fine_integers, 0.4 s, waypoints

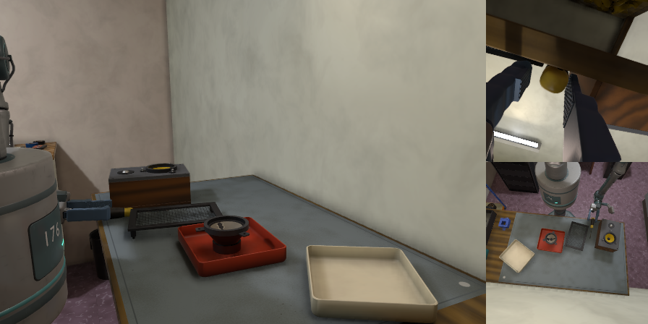R 185 398 828, 99 14 -6, -14 99 0, 50. Base. Camera 365 -644 1140, 18 96 -19, 98 -19 -2
18510,39812,82836,-1181,16249,1111,5008,0,0,0

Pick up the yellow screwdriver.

18570,39573,82022,-1176,16249,1104,5008,-2,17,0
